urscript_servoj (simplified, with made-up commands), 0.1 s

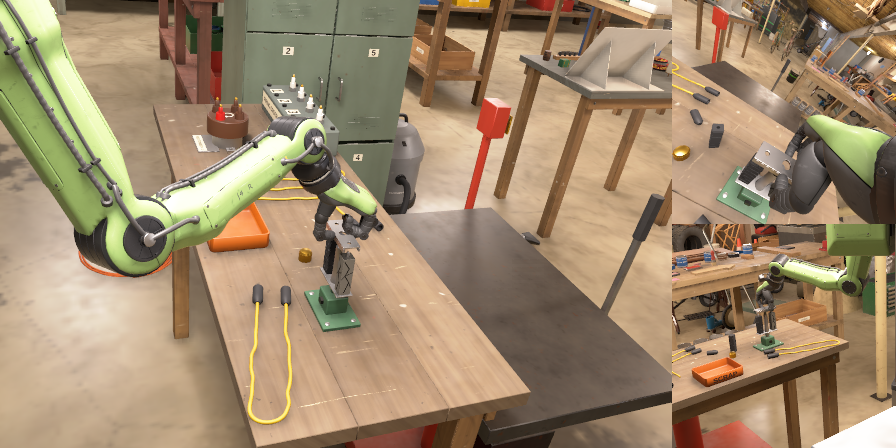R joints 12 18 94 -73 34, 546 -315 149, 2 3 -100, 85 -52 0, 15, tips 17 25 106, 18 66 108, 6 44 67, -10 41 60. Torso joints 902. Base. Camera -194 -836 705, 70 51 -50, 64 -76 12
servoj([0.2041, 0.3167, 1.6395, -1.2753, 0.5905])
rq_move(215)
set_thumb([0.017, 0.025, 0.106])
set_index([0.018, 0.066, 0.108])
set_middle([0.006, 0.044, 0.067])
set_ring([-0.010, 0.041, 0.060])
set_torso([0.902])
set_base([0.000, 0.000, 0.0000])

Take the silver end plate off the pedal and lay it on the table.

servoj([0.2196, 0.3605, 1.6316, -1.3105, 0.6703])
rq_move(255)
set_thumb([0.017, 0.028, 0.105])
set_index([0.018, 0.061, 0.106])
set_ring([-0.010, 0.041, 0.059])
set_base([0.000, 0.000, -0.0002])
